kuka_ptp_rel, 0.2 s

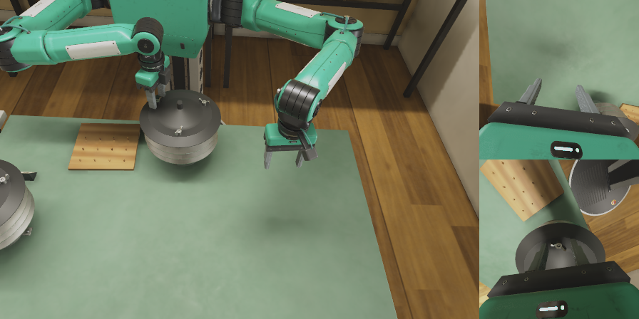R joints 93 10 -78 106 -83 101 -160, 445 63 204, -1 0 -100, -97 23 1, 46. L joints 110 54 -100 78 -81 99 -144, 654 437 243, 0 1 -100, 22 -98 -1, 70. Torso joints 554. Camera 1215 336 945, -62 -1 -79, -11 99 8

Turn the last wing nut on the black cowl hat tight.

R: PTP_REL {A1 -0.28, A2 0.14, A3 -0.10, A4 0.03, A5 -0.22, A6 -0.28, A7 -0.34}
R: GRIP(30.0)
